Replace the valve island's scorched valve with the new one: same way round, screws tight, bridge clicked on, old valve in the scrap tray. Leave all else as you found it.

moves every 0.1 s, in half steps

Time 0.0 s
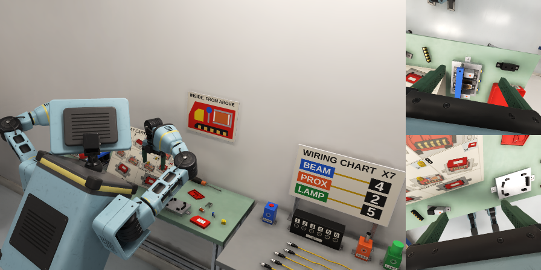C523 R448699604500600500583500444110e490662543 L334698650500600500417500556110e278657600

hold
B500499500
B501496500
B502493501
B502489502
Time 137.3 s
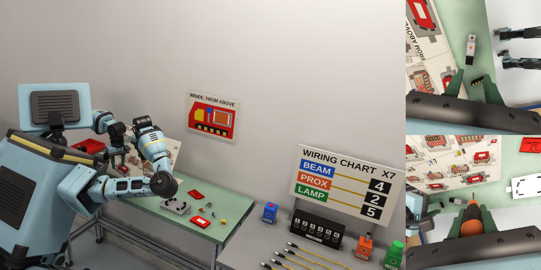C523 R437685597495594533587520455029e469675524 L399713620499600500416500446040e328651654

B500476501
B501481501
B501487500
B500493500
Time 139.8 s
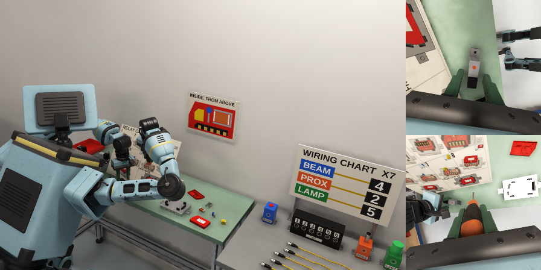C523 R443685593495594533587520455029e477675519 L404732618499600499416499446040e338659653

L498542498
L500532500
L500518500
hold
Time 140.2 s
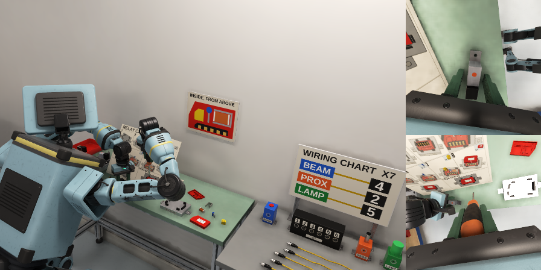C523 R443685593495594533587520455029e477675519 L404739618499600500416499446040e340662653

hold
L500500500500500500460
hold
hold
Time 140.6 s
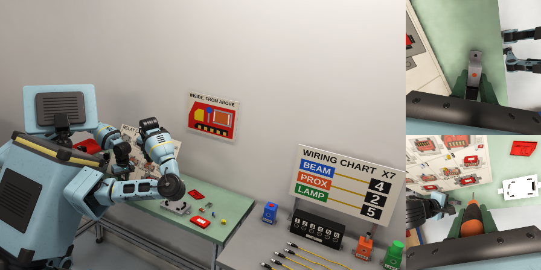C523 R443685593495594533587520455029e477675519 L404739618499600500416499446022e340662653

hold
hold
hold
L500482500
L498460500500502500500
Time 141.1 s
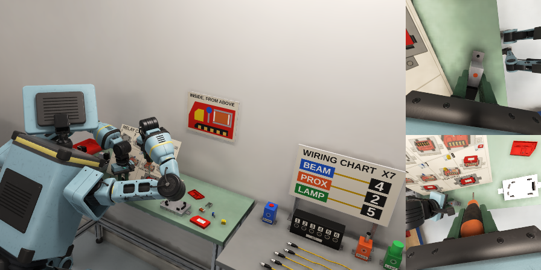C523 R443685594495594533587520455029e477675519 L404737618499600499416499446022e339662653

L496434504500510498500
L492420508500524500500
L483438513500548500500e475482511
L475468517500570500500e473496520
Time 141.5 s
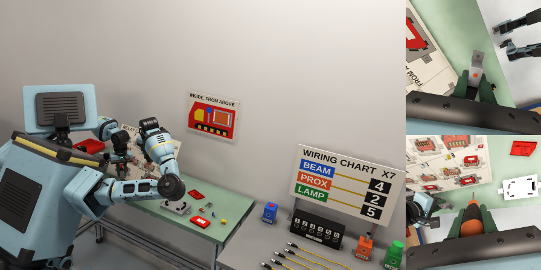C523 R443684593495594533587520455029e477675519 L401723620500600500404500471022e335657654

L471484518500578500500e473506524
L471486522500578500500
L471486520500578500500
L471486520500580500500
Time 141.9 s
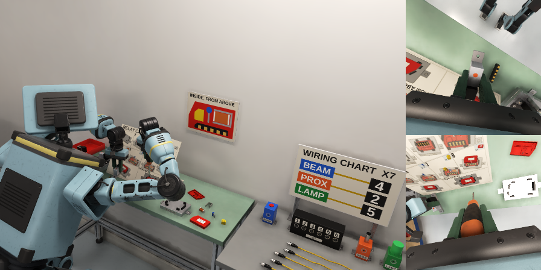C523 R443685593495594533587520455029e477675519 L395720624500600500404500529022e328659660

L471486520500580500500
L473486520500578500500e473508518
L473486518500578500500
L471486518502580500500
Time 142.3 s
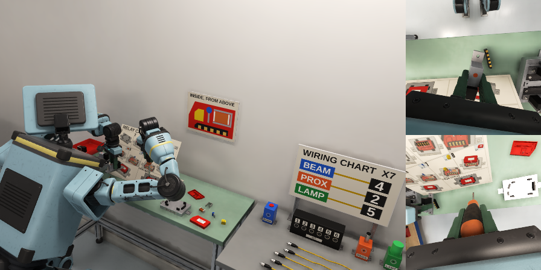C523 R443685593495594533587520455029e477675519 L389717628500600500438500578022e322662665

L471488520502580500500
L471486520500578500500e473512516
L471486520500578502500e473508514
L471486520500580502500e473510514
